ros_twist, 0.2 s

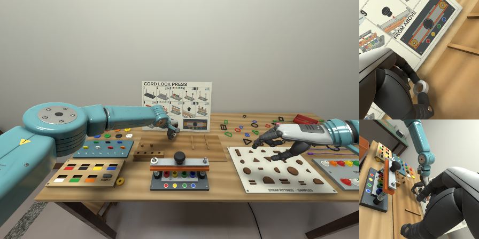R 441 -264 204, 16 34 -93, 39 84 37, 32, tips 15 14 124, 15 79 125, 6 44 74. L 689 35 37, 0 -1 -100, -94 35 0, 10, tips 17 -29 107, 18 -64 108, 6 -44 67. Base. Head 0 35. Camera 199 0 497, 81 0 -58, 0 -100 0

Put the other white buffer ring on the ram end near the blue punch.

right_twist: {linear: {x: 0.000, y: 0.000, z: 0.000}, angular: {x: 0.00, y: 0.00, z: 0.00}}
right_gripper: {position: 0.032}
right_thumb: {thumb_x: 0.000, thumb_y: 0.000, thumb_z: 0.000}
right_index: {index_x: 0.000, index_y: 0.000, index_z: 0.000}
right_middle: {middle_x: 0.000, middle_y: 0.000, middle_z: 0.000}
left_twist: {linear: {x: -0.120, y: -0.122, z: 0.129}, angular: {x: 0.00, y: 0.00, z: 0.00}}
left_gripper: {position: 0.000}
left_thumb: {thumb_x: 0.000, thumb_y: 0.000, thumb_z: 0.000}
left_index: {index_x: -0.001, index_y: 0.003, index_z: -0.005}
left_middle: {middle_x: 0.000, middle_y: 0.000, middle_z: -0.009}
cmd_vel: {linear: {x: 0.000, y: 0.000}, angular: {z: 0.00}}
head: {pan: 0.00, tilt: 0.00}
